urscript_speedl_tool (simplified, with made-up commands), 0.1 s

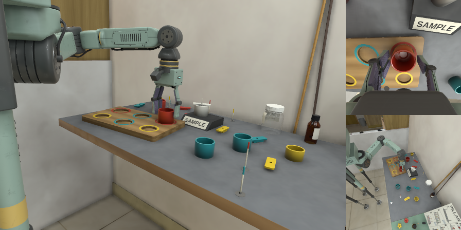R -10 215 809, 0 100 0, 83 0 -55, 68. Base. Camera 273, 2 27 96, 100 -6 0

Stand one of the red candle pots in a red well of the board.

speedl(in_tool([0.006, 0.135, -0.094, 0.00, 0.00, 0.00]), a=5)
rq_move(122)
set_base([0.000, 0.000, 0.00])
